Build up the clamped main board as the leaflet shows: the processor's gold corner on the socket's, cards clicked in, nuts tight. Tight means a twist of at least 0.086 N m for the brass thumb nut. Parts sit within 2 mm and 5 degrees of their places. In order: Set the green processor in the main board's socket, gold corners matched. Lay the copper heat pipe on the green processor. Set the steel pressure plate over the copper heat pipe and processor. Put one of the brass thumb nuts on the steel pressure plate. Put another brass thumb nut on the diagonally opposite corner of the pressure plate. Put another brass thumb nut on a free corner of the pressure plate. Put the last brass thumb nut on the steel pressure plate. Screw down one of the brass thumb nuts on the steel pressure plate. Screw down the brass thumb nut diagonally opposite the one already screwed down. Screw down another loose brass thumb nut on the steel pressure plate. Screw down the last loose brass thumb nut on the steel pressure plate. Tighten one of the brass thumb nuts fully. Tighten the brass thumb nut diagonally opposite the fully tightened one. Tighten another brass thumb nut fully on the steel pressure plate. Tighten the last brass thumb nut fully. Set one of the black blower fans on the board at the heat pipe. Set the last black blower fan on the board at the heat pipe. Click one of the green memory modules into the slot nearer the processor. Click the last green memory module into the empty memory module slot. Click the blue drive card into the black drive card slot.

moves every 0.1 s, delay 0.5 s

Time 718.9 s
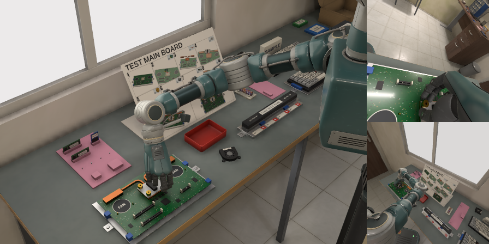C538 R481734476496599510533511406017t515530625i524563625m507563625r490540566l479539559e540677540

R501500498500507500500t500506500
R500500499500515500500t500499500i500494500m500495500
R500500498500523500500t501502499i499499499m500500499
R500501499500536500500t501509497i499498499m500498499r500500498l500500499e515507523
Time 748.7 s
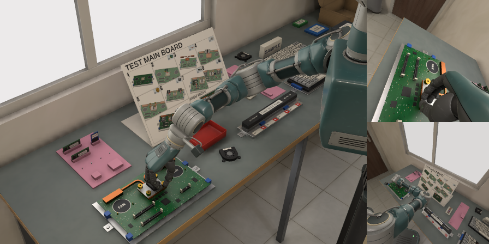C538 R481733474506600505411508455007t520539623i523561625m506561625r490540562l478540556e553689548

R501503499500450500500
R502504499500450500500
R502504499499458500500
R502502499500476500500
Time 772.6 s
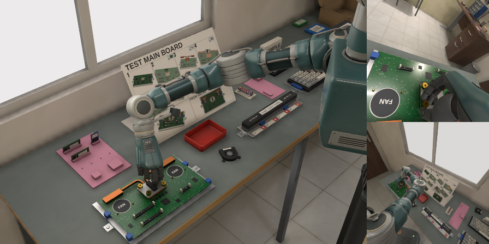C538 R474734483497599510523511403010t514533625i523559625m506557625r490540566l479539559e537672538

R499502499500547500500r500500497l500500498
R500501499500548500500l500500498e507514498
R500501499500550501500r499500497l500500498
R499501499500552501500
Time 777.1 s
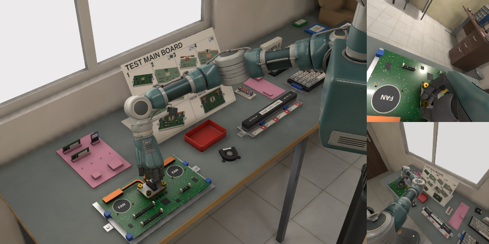C538 R474734483496599510532511406009t514533625i524558626m507558626r490540566l478539559e536671538

R499503499501547500500
R500502499500547500500m500498500r499500497l500500498
R500501499500548501500l500500498
R500501500500549501500r500501497
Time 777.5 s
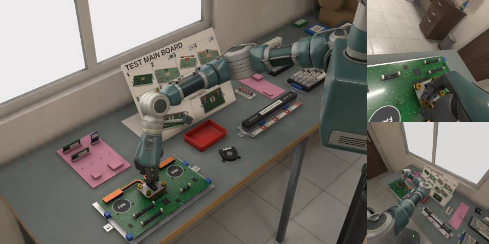C538 R474734483501600510474510404007t514536624i523557625m507558624r491540564l479539557e544673550

R499501500500552501500
R499501500500554500500r500501498l500501499
R500501500501555501500
R500501500501555501500e490515461
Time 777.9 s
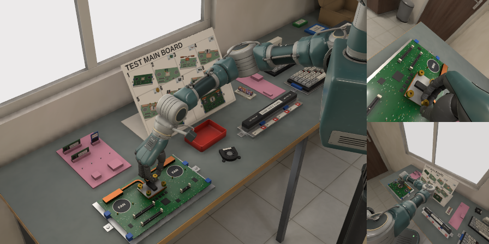C538 R474734483506600507420509440006t514535624i523557624m506556624r490540560l479540554e547675555

R500501501501555501500r500501499l500501499
R500501501501551501500
R500501501501533500500
R500501500501514500500t503514495m500499499r499502499
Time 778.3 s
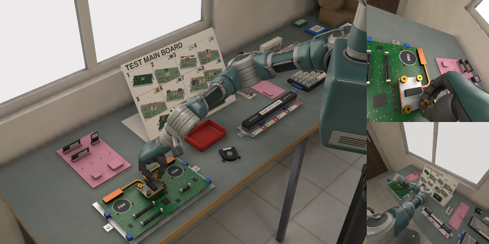C538 R474734483508600500401508508006t514535624i523557624m506556624r491541558l479540552e547682548

hold
R500501501
R500501501500500501500t502510497i499497499
R500501501500497501500t501503499i500499500m500499500
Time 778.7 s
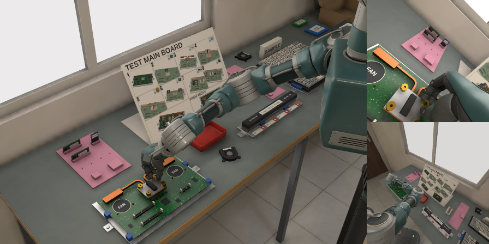C538 R474734483504600495433507574006t514535624i523557624m506556624r490542556l478541551e544688531

R500500501500492501500t500499500i500501500m500501500r500499500
R499496501500476500500t500499500i500501500m500502500e502492523
R499493500500459500500t500499500i500502500m500503500e504487537
R500493499500447500500t500499500i500502500e508484543
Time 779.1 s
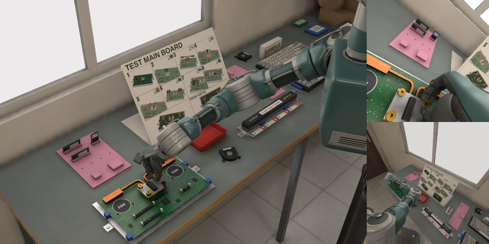C538 R474734483504600495442506581006t514535624i523557624m506557624r490543556l478542551e543689528

R501496498500442500500i500501500e511484542
R501498498500441500500e510482538
R501499498499441501500i500501500m500502501r500499502l500499501
R501498497499445501500i500501500e502477524
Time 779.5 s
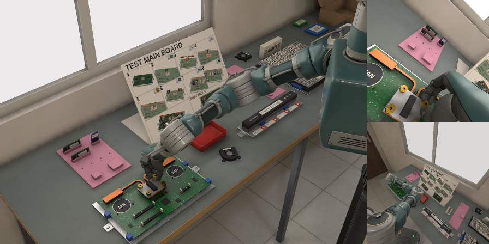C538 R474733483506600496425507565011t514532624i523558624m506558624r490542556l478542551e544688532

R501498497499450500500i500501500l500499501
R500498497499453500500r500500502l501500502
R501499498499454500500t501499500m500501500r500500503
R501499499499454501500i500501500r500500504l501499505
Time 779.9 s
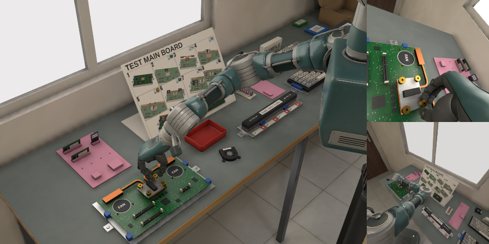C538 R474733483508600503401509490013t514532624i523560625m506560624r490542556l478541551e547681549

R501499499500453500500r500500504l500499503
R501499498500452500500i500502501m500501501r500501503l500500503
R501500498500449500500r500500502l500500502
R502502499500444500500r500500502
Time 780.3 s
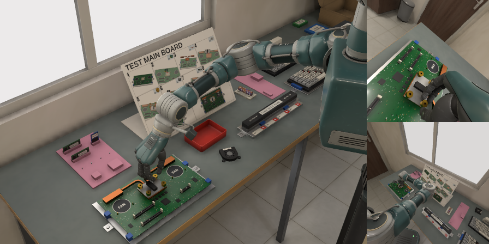C538 R474733483505599509432510428014t514532624i524561625m506561625r490541559l478540553e547673555

R502502498500454500500l500500502
R502504498500476500500r500499501
R502505500r500499501l501500501
hold
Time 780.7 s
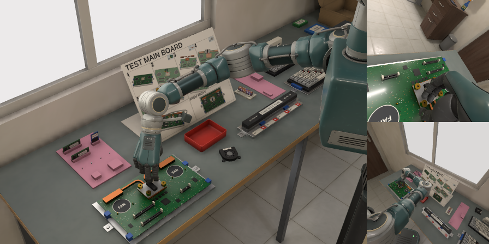C538 R474732483500599511492511401016t515531624i524563625m506562625r490542563l478540557e542671549

hold
Rr500500501
hold
R500502500501502500500t500504500i500495500m500494500
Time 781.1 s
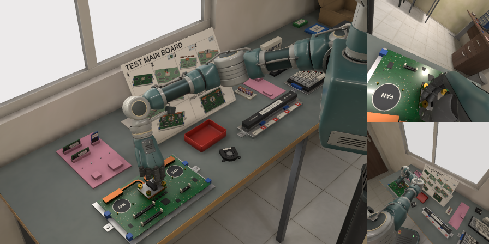C538 R474734483495599510542511410017t515531624i524563626m506563626r490541565l478540559e535670535

R500502500501505500500
R500502500501511500500t500504500i500495500m500494500e503500508
R500502499500519501500t500502499i500500499m500500499
R500502500501531501500t501508498i500499499m500498498r500500498l500500499
R499502500501544501500t502513496i499497498m500496497r500500497l500500497
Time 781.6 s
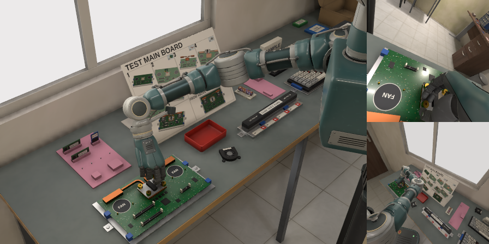C538 R474734483495599509542511410016t515531624i523562625m506563626r490540566l479540559e535670535

R498502499500550500500t503513496i499495499e518502532
R499503499500549500500t502513496i499494499m499494498r500500497l501500497
R498503500500547501500r500500497e514503520
R499504500501546501500l501501498
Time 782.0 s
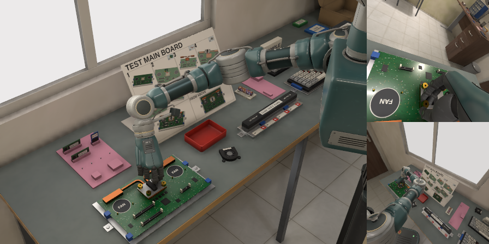C538 R474734483497599510523511403010t514533624i523558625m507557625r490540566l479540559e536671539

R499504500501546500500i499496498r500500497l500500498
R500502500500546500500
R500502500500548501500r500501497l500500498
R500502501500550501500
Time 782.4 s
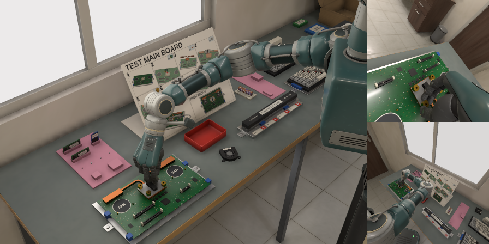C538 R474734483503600510459510410007t515534624i523556625m507556624r490540562l479540556e543672551

R500501500500553501500
R500501500500555501500m500497499r499501498l500501499
R500502501501555501500e490516465
R500501501501555501500
